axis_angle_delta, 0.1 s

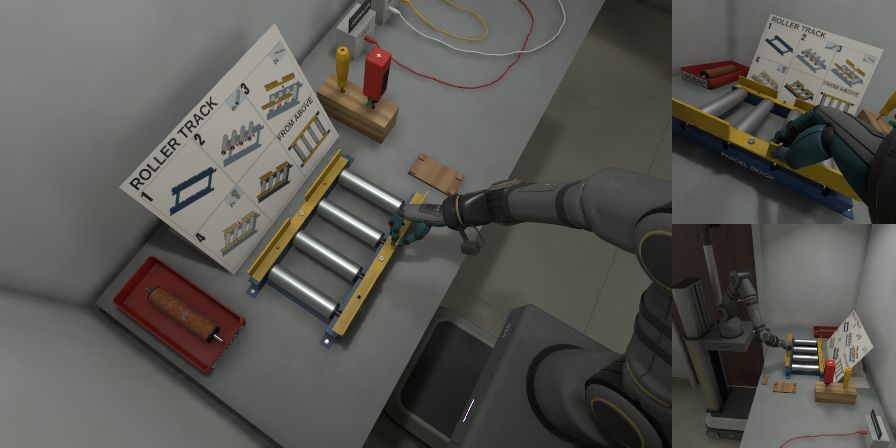R 428 -88 98, 10 50 -86, 100 -4 9, 0, tips 13 33 104, 21 44 106, 5 44 104. Base. Camera 404 176 813, 19 -30 -94, -84 -54 0

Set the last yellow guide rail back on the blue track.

position: 0.9 0.0 -0.8; rotation: 0.06 -0.97 -0.25 0.2; gripper: 0.1; thumb: 0.5 3.0 -1.7; index: -0.5 -1.6 -0.9; middle: -0.1 -1.3 -0.8
base: 0.0 0.0 0.0
